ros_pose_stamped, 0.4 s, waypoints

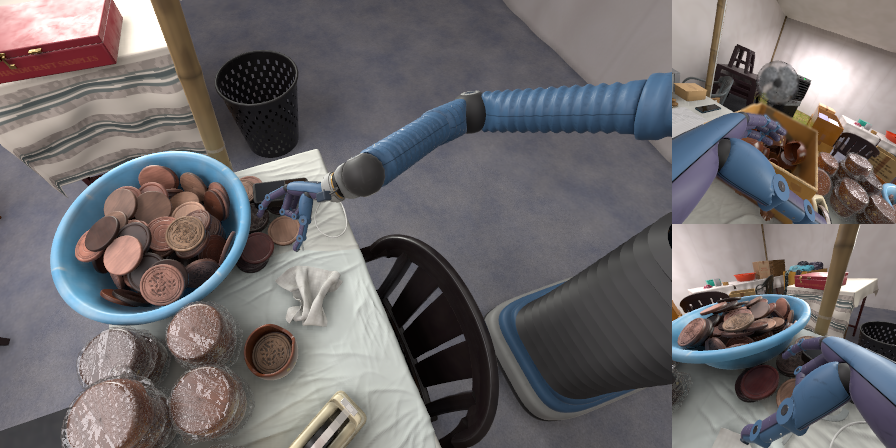R 913 -424 79, 65 34 -68, 45 -89 -2, 72, tips 22 -16 141, 23 111 142, 6 31 68, -9 28 62. L 796 183 339, 65 -65 -39, -72 -69 -5, 116, tips 15 27 139, 23 -111 142, 6 -111 142, -11 -111 137. Camera 891 -9 785, -12 -48 -87, -95 32 -4
right_pose: {position: {x: 0.9128, y: -0.4245, z: 0.0786}, orientation: {x: -0.893, y: -0.206, z: -0.387, w: 0.101}}
right_gripper: {position: 0.0723}
right_thumb: {thumb_x: 0.0218, thumb_y: -0.0162, thumb_z: 0.1414}
right_index: {index_x: 0.0233, index_y: 0.1115, index_z: 0.1418}
right_middle: {middle_x: 0.0058, middle_y: 0.0307, middle_z: 0.0676}
right_ring: {ring_x: -0.0090, ring_y: 0.0284, ring_z: 0.0617}
left_pose: {position: {x: 0.7963, y: 0.1826, z: 0.3389}, orientation: {x: 0.759, y: -0.341, z: 0.518, w: 0.198}}
left_gripper: {position: 0.1162}
left_thumb: {thumb_x: 0.0151, thumb_y: 0.0268, thumb_z: 0.1388}
left_index: {index_x: 0.0231, index_y: -0.1109, index_z: 0.1422}
left_middle: {middle_x: 0.0060, middle_y: -0.1108, middle_z: 0.1421}
left_ring: {ring_x: -0.0105, ring_y: -0.1115, ring_z: 0.1375}

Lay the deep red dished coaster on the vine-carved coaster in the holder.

right_pose: {position: {x: 0.9200, y: -0.4406, z: 0.0744}, orientation: {x: -0.900, y: -0.160, z: -0.395, w: 0.090}}
right_thumb: {thumb_x: 0.0217, thumb_y: -0.0161, thumb_z: 0.1414}
right_middle: {middle_x: 0.0058, middle_y: 0.0306, middle_z: 0.0679}
right_ring: {ring_x: -0.0090, ring_y: 0.0285, ring_z: 0.0617}
left_pose: {position: {x: 0.7959, y: 0.1829, z: 0.3394}, orientation: {x: 0.759, y: -0.341, z: 0.519, w: 0.198}}
